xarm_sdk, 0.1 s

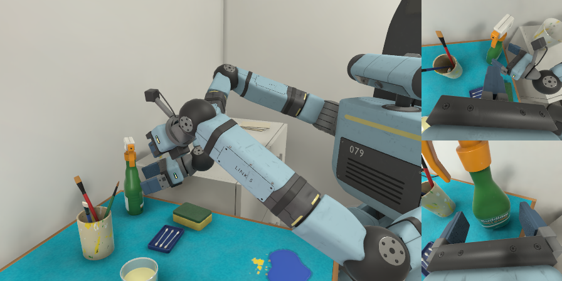R 754 -241 94, 92 -20 -33, -21 -98 0, 94. L 748 -98 238, 36 -74 -57, -90 -44 0, 0. Camera 885 603 491, -35 -88 -31, -93 37 0
right.set_servo_cartesian([753.9, -240.7, 94.0, -179.9, -71.0, -12.2])
right.set_gripper_position(850)
left.set_servo_cartesian([748.3, -98.3, 238.1, 179.9, -55.0, -64.1])
left.set_gripper_position(0)

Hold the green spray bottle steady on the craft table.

right.set_servo_cartesian([771.7, -244.5, 83.0, -180.1, -70.9, -12.0])
left.set_servo_cartesian([748.3, -97.9, 238.0, 179.9, -55.0, -64.1])
